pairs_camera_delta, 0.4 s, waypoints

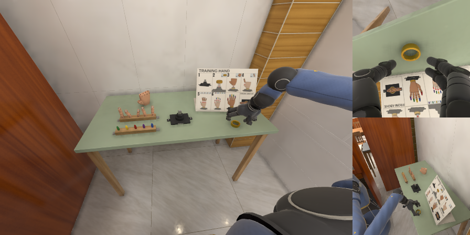R 384 6 785, 4 33 94, -97 -23 12, 75, tips 0 -50 177, 15 48 178, -15 48 178. Base. Head -18 39. Camera 560, 0 -77 -64

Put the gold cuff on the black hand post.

position x=+1 y=+22 z=+16 rotation rx=+0.1 ry=-0.1 rz=+0.1 grip=+1 thumb thumb_x=+0 thumb_y=+0 thumb_z=+0 index index_x=+0 index_y=+0 index_z=+0 middle middle_x=+0 middle_y=+0 middle_z=+0 | base forward=+0 left=+0 turn_left=+0.0 | head pan=+0.1 tilt=+0.0
